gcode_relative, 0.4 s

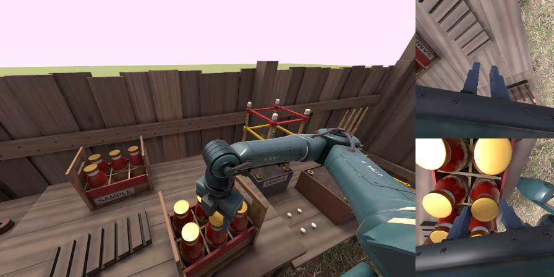R 316 -128 181, 0 0 -100, -88 -48 0, 51. L 378 333 280, 0 0 -100, -78 63 0, 20. Base. Camera 115 -30 565, 82 -29 -50, -33 -94 0

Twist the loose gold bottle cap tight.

T1 G91 G1 X-0.6 Y-5.1 Z22.2 A0.0 B0.0 C2.0 S62.7
